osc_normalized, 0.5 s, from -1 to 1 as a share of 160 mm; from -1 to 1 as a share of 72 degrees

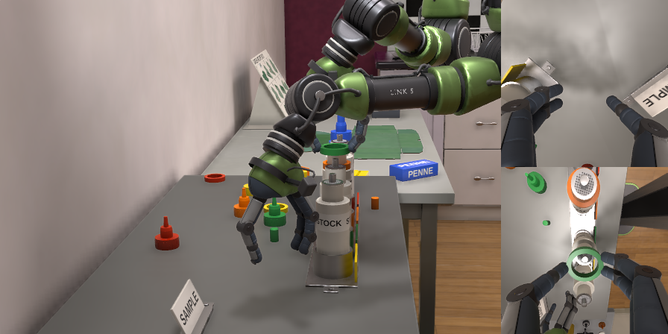R 322 146 204, -3 0 -100, -100 -9 3, 45, tips 0 -32 145, 12 31 147, -12 31 146. L 402 359 83, -1 -1 -100, 77 64 -1, 63, tips 0 41 145, 12 -39 147, -12 -40 147. Base. Camera 273 1463 483, 15 -96 -23, -99 -14 -3

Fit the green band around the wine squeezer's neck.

[-0.005, 0.002, -0.110, 0.000, 0.000, 0.000, 0.51, 0.000, 0.000, 0.000, 0.000, 0.000, 0.000, 0.000, 0.000, 0.000, 0.000, 0.000, 0.000, 0.000, 0.000, 0.000, -0.01, 0.000, 0.000, 0.000, 0.000, 0.000, 0.000, 0.000, 0.000, 0.000, 0.000, 0.000, 0.000]
